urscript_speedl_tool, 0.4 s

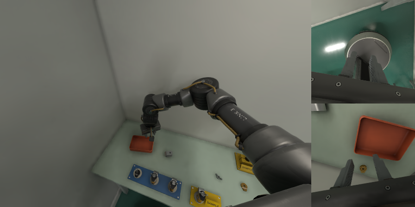R -35 650 423, -5 99 15, -94 0 -33, 43. L -283 730 -1, 0 100 0, 74 0 67, 30. Base. Camera 749, 0 67 74, 100 0 0

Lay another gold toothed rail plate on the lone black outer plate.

speedl(in_tool([-0.196, -0.039, 0.114, 0.13, -0.29, 0.55]), a=5) # right
rq_move(155) # right
speedl(in_tool([0.000, 0.000, 0.000, 0.00, 0.00, 0.00]), a=5) # left
rq_move(186) # left
set_base([0.000, 0.000, 0.000])
